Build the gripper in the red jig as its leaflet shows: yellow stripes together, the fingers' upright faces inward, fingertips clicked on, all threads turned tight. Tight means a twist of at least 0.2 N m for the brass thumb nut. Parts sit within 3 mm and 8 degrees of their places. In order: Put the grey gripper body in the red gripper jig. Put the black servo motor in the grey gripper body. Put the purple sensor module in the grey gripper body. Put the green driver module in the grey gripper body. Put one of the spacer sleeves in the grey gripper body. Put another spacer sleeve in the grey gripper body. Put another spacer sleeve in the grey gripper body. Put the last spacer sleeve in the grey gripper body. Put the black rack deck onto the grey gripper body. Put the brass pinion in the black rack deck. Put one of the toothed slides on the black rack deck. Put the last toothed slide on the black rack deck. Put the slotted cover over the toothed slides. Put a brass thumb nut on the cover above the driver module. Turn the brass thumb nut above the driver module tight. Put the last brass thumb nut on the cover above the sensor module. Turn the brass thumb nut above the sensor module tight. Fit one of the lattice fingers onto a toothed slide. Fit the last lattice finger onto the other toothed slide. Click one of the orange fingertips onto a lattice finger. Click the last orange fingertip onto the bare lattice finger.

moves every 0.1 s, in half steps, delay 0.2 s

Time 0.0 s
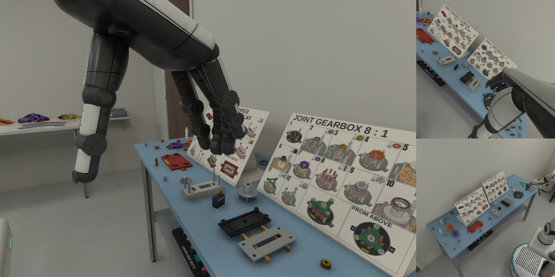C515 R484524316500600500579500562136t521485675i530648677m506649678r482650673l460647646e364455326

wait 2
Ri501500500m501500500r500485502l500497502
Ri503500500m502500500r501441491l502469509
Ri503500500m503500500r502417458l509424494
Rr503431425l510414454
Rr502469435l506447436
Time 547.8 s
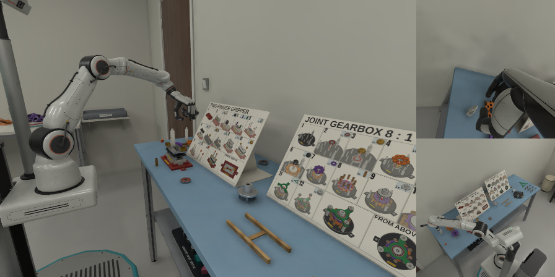C515 R464567593499600500600501495016t524540655i524593656m509561606r486557594l469555585e378489501

R496564499
R498552499
R498534499
R499516496
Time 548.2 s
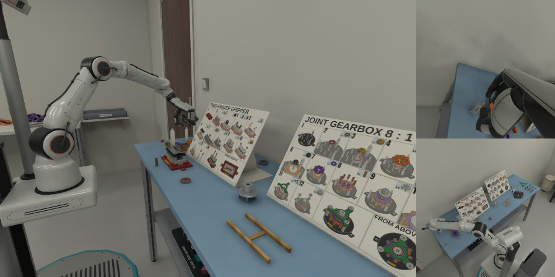C515 R463579594500600499600500496016t524540655i524593656m509561606r486557594l469555585e378491503

R499504496
hold
R499496498
Rt500505500i500497500
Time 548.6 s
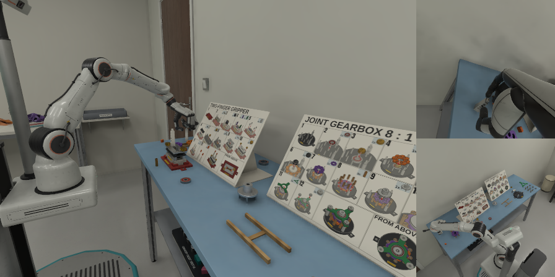C515 R463584594500600500600500496016t524540655i524593656m509561606r486557594l469555585e379491504

Rt500511500i501492500
Rt500512500i501488500
Rt500500499i500499499m500500499
Rt501502498i501497498m500500497r500501497l501501498
Rt501506496i501494496m500499495r500500496l501501496
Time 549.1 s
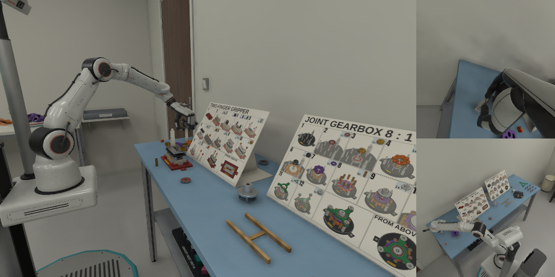C515 R463584594500600500600500496001t524550655i525585657m509561606r486557594l469555585e379491504

Rt502510496i502490496m500500495r500500496
Rm500500495r500500496l501501496
Rt501509497i501491497m500500495r500500496l501501496
Rm500500496r500500496
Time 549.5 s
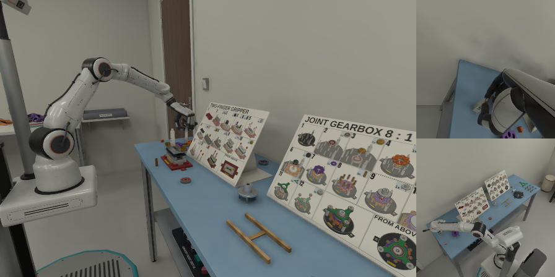C515 R463584594500600500600500496000t525551653i526583655m509561600r486557589l470556581e379491504

Rt501510496m500500496r499501496l500501497
R499496498t501511496i502490496m500500496r499501496l500501497
R499484498m500500496r499501496l500501497
R499468496m500501497r500501497l500501497
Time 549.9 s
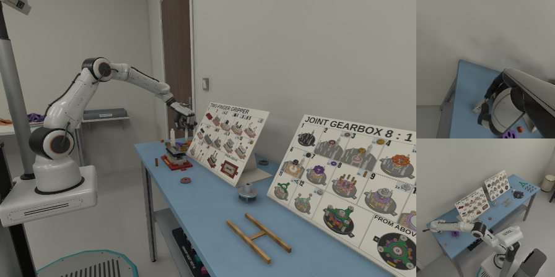C515 R463584594500600500600500496000t525551653i526583656m509561595r486557585l470557577e379491504

R499454490
R500448479498498501500i502489495m500502498r500502498l500501498
R503440453498494501500
R504432426498490501500
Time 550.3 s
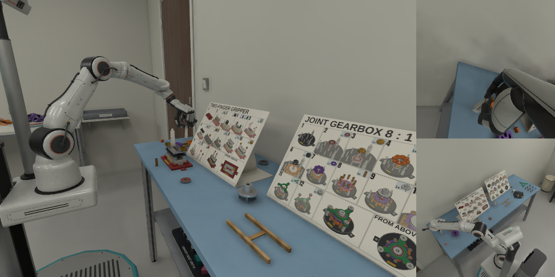C515 R463577593500600500600500496000t524551654i526583656m509562591r486559581l469559573e377489501

R506428405500488500500r499502499
R506430396499486502500
R508434390496486501500
R511436387496486501500
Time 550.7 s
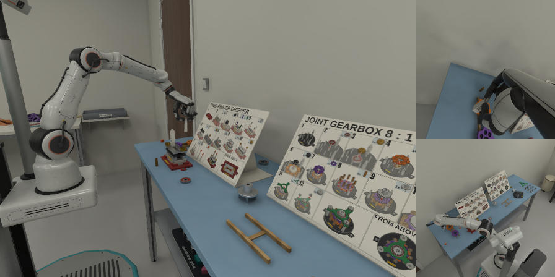C515 R465563576501600499600500504001t524551654i526583656m509564589r486561579l469560572e371479484

R513440386498486501500
R515444385498484501500
R517450385496484501500
R518456380496484501500
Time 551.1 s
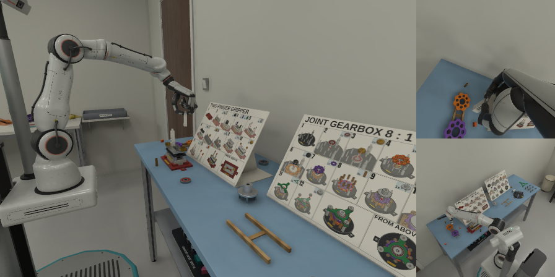C515 R468549553500600498599500515001t524551654i526583656m509564589r485561579l469560572e362472467

R511472378498484501500
R502484375498484499500
R488498377499486498500
R476510378502488499500
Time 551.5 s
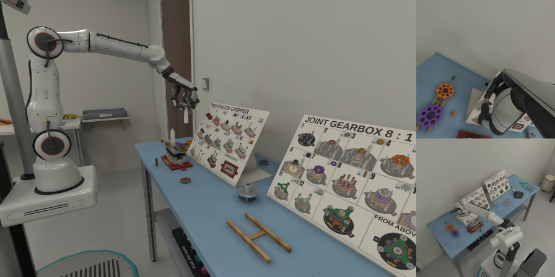C515 R471542530500600497596500527001t524551654i526583656m509564589r485561579l469560572e355471458

R469528384502488501500
R469542399501490502500
R474556422501494502500
R482560451500496500500
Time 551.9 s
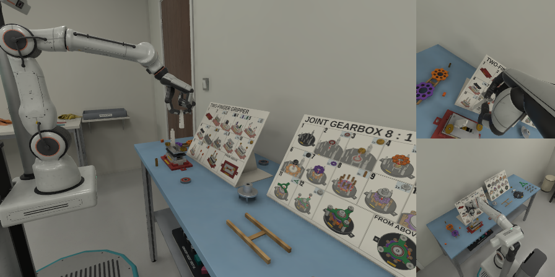C515 R466546501501600499593499537001t524551654i526583656m509564589r485561579l469560572e338471451

R490556474
R495540491
R499522498
hold
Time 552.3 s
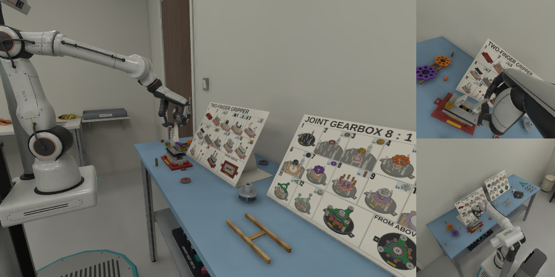C515 R463557492501600500592499540001t524551654i526583656m509564589r485561579l469560572e335472451

hold
hold
hold
hold
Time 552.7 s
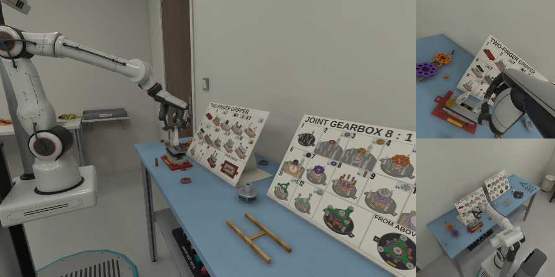C515 R463560491501600500592499540001t524551654i526583656m509564589r485561579l469560572e336471451

R499500502
hold
hold
hold
hold
